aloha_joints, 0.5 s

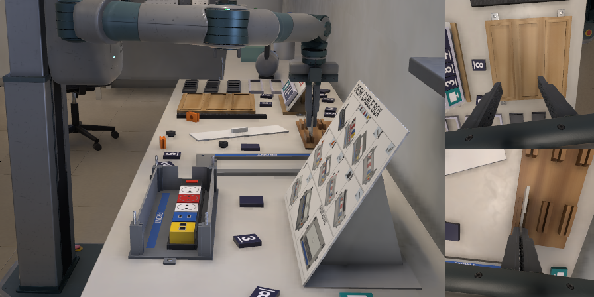R joints 91 29 -96 82 -88 85 -39, 693 -168 66, 0 0 -100, 100 3 0, 3. L joints 124 65 -115 130 -76 86 -23, 445 338 177, 0 0 -100, -99 -11 0, 70. Torso joints 596. Base. Camera 510 -2032 533, -3 96 -28, 100 3 0
[2.160, 1.140, -2.013, 2.264, -1.327, 1.497, -0.400, 0.55, 1.590, 0.505, -1.670, 1.434, -1.543, 1.478, -0.674, 0.03, 0.596, 0.000, 0.000, 0.000]

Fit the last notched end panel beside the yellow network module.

[2.161, 1.140, -2.013, 2.265, -1.327, 1.497, -0.400, 0.55, 1.611, 0.506, -1.661, 1.435, -1.526, 1.502, -0.675, 0.00, 0.596, 0.000, 0.000, 0.000]
